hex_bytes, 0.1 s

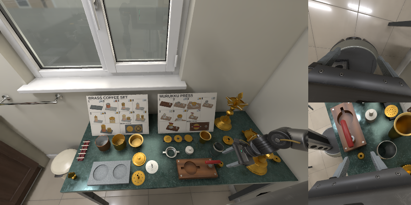R 410 715 290, -47 88 4, 9 0 100, 64. L -297 1101 -184, 0 99 11, 0 -11 99, 110. Base. Camera 1624, 0 69 72, 100 0 0

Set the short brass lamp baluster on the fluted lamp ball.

7C88018A98008008008D5800800800800800800000800800800
